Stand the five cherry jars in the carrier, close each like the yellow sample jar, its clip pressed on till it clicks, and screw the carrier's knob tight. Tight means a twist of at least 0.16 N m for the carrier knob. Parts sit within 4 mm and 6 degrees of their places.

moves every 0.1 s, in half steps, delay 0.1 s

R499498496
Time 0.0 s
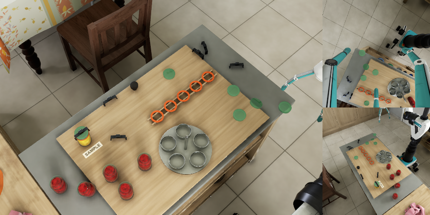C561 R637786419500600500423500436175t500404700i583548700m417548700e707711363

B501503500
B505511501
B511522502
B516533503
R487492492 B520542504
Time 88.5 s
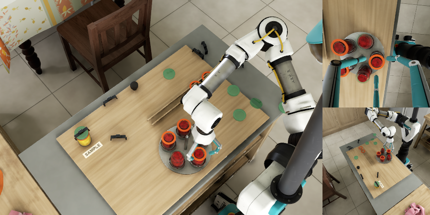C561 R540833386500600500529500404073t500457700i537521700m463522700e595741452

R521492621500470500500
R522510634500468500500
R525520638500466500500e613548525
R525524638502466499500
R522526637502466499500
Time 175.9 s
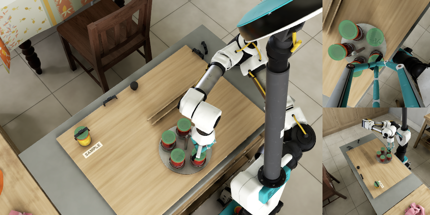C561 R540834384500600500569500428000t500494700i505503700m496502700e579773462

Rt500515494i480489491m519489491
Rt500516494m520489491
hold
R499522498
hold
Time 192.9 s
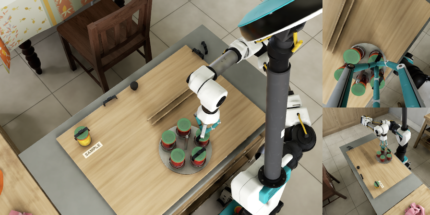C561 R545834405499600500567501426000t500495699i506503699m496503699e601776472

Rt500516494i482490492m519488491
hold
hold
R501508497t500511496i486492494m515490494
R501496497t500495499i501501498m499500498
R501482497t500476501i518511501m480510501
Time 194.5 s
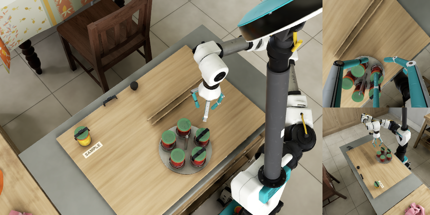C561 R547828429500600499581500441056t500465700i530517699m470517700e619778476

R513516638503466501500e574520503
R513518638503466501500e563528504
R513520638503464501500e553530503
R513522638503464501500
R513522638503466501500
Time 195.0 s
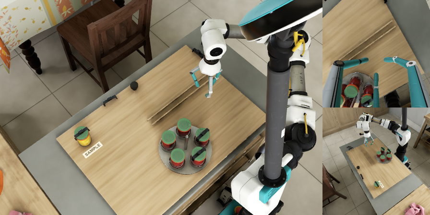C561 R550832458500600499593500463056t500465700i530517699m470517700e633783477

R513522638503466501500
R513524638502466499500
R513526638502464499500
R512526636503464501500
R512528636503466501500
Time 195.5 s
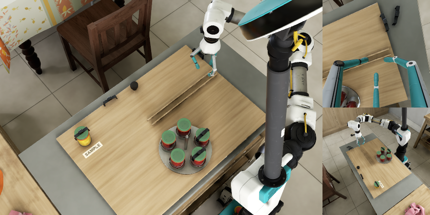C561 R552837488500600499599499487056t500465700i530517699m470517700e637788477

R512528636503466501500
R512530636503466501500
R512532634503466501500e460504505
R511532628503466501500
R510530616503470501500
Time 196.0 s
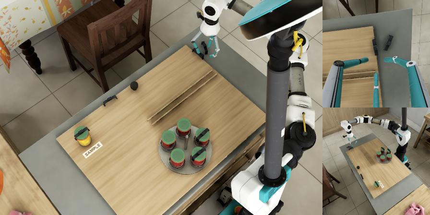C561 R555844517500600498599500511056t500465700i530517699m470517700e633790478

R508526588503476501500
R505520562503482501500
R502510532
hold
hold
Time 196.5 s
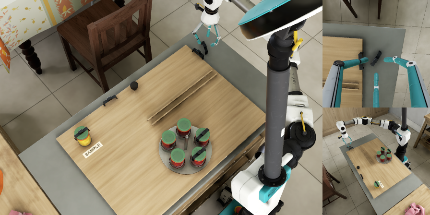C561 R557849535500600499596500527056t500465700i530517699m470517700e625791479

hold
hold
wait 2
R499512496501504502500t500506500i495497500m505498500
R498528494501508502500i491495500
R498542494500508500500t500506500i496498500m505497500
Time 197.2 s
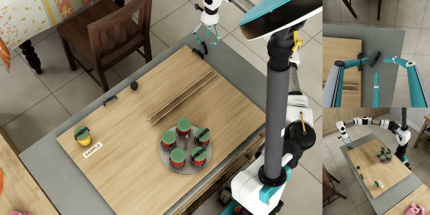C561 R556851535500600500596500527049t500469700i527515699m473516700e625791479

R498544494500508500500t500505500i496498500m504497500
R498532494t500504499i496498499m504497499
Rt500508498i489494497m509494497
Rt500502500i498499500m502499500
Rt500498501i503502501m498501501
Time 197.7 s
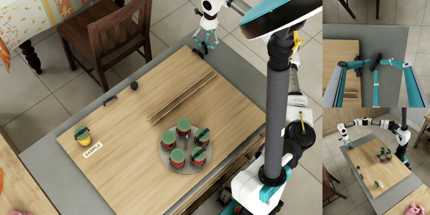C561 R556858535500600500597500523027t500479698i516509698m482510698e626795479

hold
hold
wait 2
Rt500505500i497498500m504498500
hold
Rt500505500i497498500m504498500
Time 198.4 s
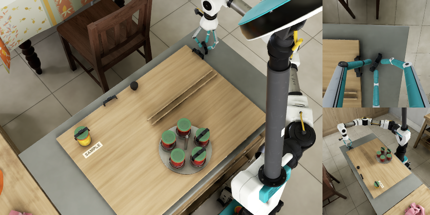C561 R556858535500600500597500523031t500479700i519511699m481511699e626795479

Rt500505500i497498500m504498500
Rt500505500i497498500m504498500
Rt500505500i497498500m504498500
Rt500505500i497498500m504498500
Rt500501500i497498501m499500500
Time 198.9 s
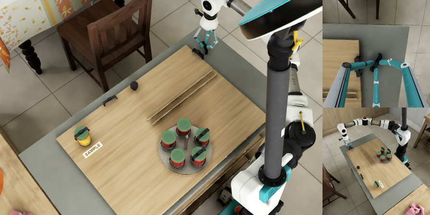C561 R556858535500600500597500523018t500486700i514508699m486508699e626795479

Rt500502499i499500500m501499499
Rt500506498i495497498m507496498
Rt500506498m507496498
Rt500504499
R501490497
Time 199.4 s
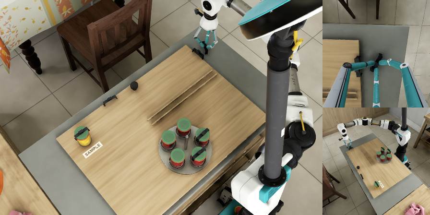C561 R556858535500600500597500523016t500488699i514508699m487508699e626795479

R501478497
R501452497
R499422496
R494406480500504500500
R488406450500512500500
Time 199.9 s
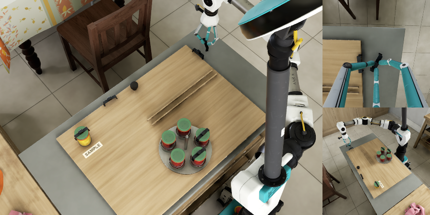C561 R556850535500600500597500522016t500487699i514508699m487508699e626792479

R480422417502522499500
R475440391502528499500
R470454376500532500500
R470464369499534498500
R469466367497534499500t500505499i494497498m507496498e506492498
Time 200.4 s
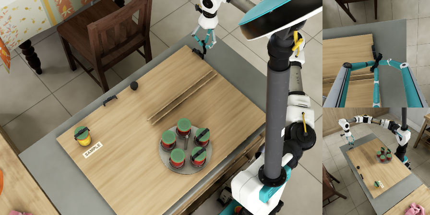C561 R551836517500600501600500506016t500487699i514508699m487508699e629787478

R468470365497534499500t500506498i493497497m507495497e501486497
R469472364497534499500i492496497m508495497e496488498
R469474364498534501500
R468476365500534500500e488480496
R466478364498534501500e481468493
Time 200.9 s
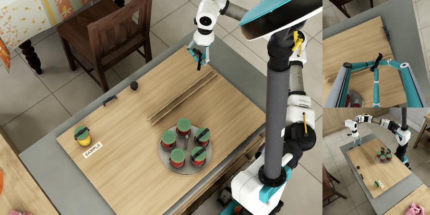C561 R545831490500600501598500482016t500488699i513508699m487508699e630784477

R466478364497536499500e471468493
R469480364497536499500t500505499i494496498m507496498e464472493
R469482364497534499500t500504499i495497498m506496498e457476493
R469484364499534498500t500503499m506497498e454478492
R466484364500534500500e445474489
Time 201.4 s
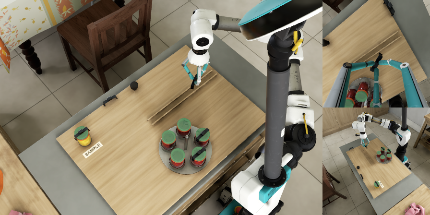C561 R538827462500600500591500458016t500488700i513508699m487508699e623777476

R466486364498534501500e441474487
R466490364498534501500e436472483
R469494364498536501500
R469500367498534501500
R471508375499532498500
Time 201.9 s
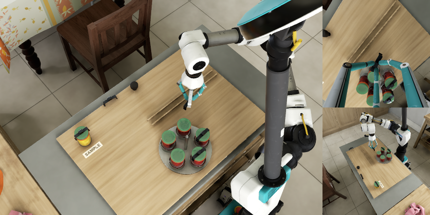C561 R531825434500600501578501437016t500487700i513508699m487508699e610770472

R475514394499526498500
R482518423500520500500
R489514452498514501500
R496508476
hold
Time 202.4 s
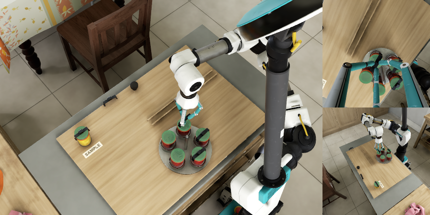C561 R526828417500600501567500425016t500487700i513508699m487508699e598767468

R501500494
hold
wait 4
R498506497
R497514495
R496524493501500502500
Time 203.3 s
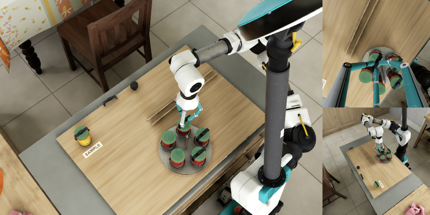C561 R526829416500600500566500425016t500487700i513508699m487508699e598767468

R497530495
R497530495501502502500
R498526497
R501516497
Ri495498499m505496498
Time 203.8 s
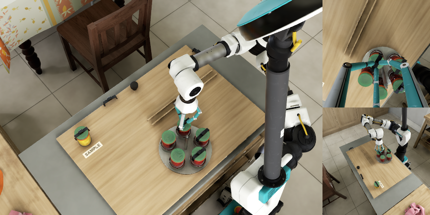C561 R525835416499600500565501424016t500487700i513508699m487508699e597770469

R501502497
hold
hold
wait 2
Rt500503499i496498499m504498499
Rt500501500i498499500m501499500
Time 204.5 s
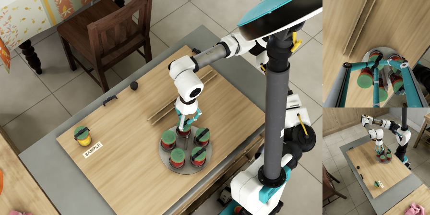C561 R526836416499600500565501424016t500487700i514508699m487508699e597770469

R499496496t500499500i501500500m499500500
Rt500498500i501501500m499500500
Rt500498500i502501500m498501500
Rt500498500i502501500m498502500
Rt500493500i504503500m495503500
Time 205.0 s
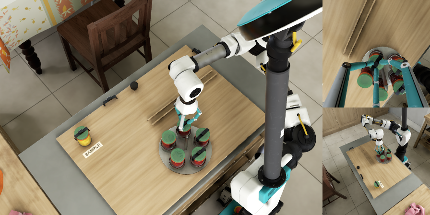C561 R526836416499600500565501424020t500485700i516509700m486508700e597770469

Ri503502500
Ri501501500
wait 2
R499496498
R499494498
R501486497
